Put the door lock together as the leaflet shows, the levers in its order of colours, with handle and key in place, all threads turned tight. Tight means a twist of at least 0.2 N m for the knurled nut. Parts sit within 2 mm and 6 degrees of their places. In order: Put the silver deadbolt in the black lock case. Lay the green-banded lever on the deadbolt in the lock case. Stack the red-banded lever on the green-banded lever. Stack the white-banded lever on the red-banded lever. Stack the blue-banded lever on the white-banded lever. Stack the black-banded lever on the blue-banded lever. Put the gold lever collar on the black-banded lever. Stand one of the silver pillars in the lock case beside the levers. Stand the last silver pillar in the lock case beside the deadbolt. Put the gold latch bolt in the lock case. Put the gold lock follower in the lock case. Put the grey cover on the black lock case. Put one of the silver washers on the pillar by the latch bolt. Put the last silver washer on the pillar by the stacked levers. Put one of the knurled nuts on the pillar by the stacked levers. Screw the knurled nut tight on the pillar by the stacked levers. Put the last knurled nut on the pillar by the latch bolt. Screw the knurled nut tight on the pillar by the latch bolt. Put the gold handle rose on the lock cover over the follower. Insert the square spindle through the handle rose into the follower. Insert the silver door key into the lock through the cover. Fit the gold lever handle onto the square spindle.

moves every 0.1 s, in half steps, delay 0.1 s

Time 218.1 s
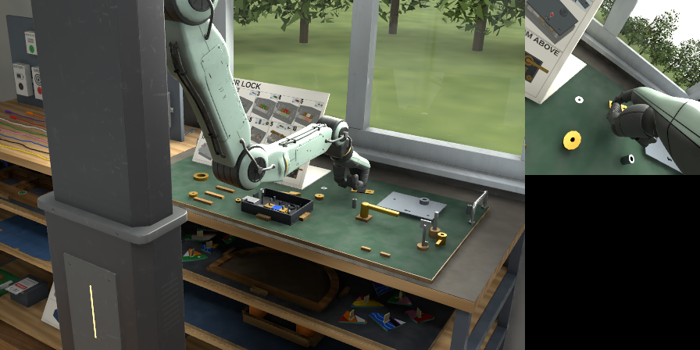C522 R562678657501600501565499576000t542593614i537632645m507548578r487545571e489621567

R484502456
R485502463
R487502471
R493502483
hold
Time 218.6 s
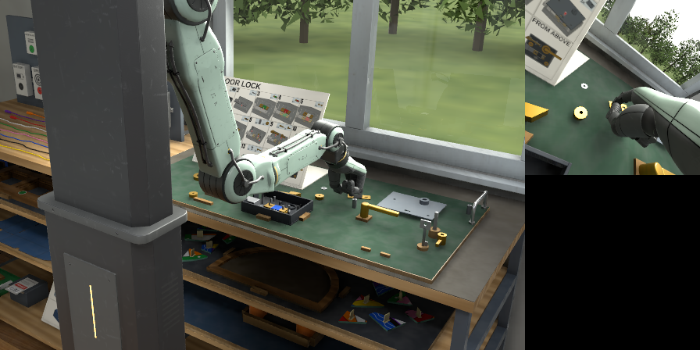C522 R558678647500600501565499576000t542593614i537631645m507548578r487545571e482624558

Ri500499501
hold
R499500498
R499486498i500501500
R500470500
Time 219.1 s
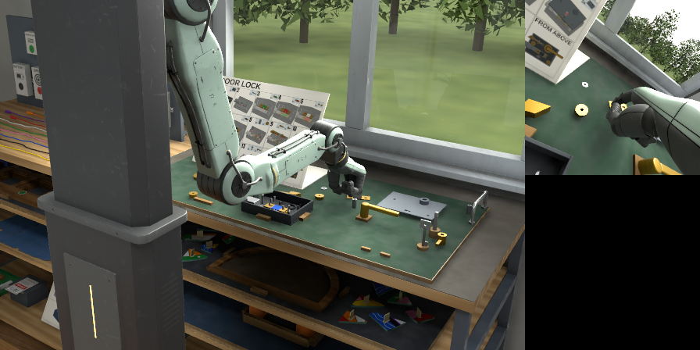C522 R557677646500600500565499576000t542593614i537632646m507548578r487545571e482625557

R501460502i500500499
R501462502i500500499
R500476500i500500499
hold
hold
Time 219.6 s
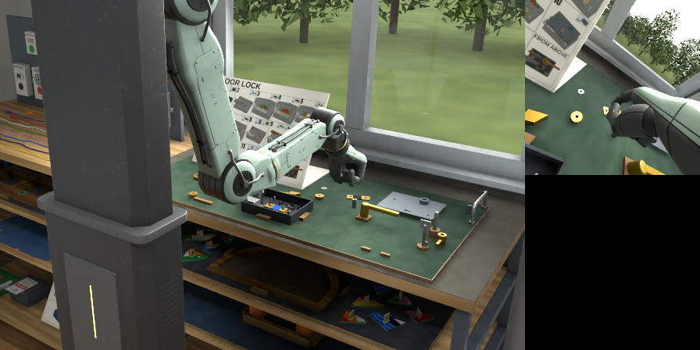C522 R557669646500600500565500576000t542593614i537632645m507548578r487545571e482624558

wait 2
Rt499493509i497499501
Rt496467528i492497502m501501504r500501501
Rt489434537i489495504m501502508r500502504
Rt483408525i490494503m501501508r500502507
Rt484433510i491495502m501502507r500502507
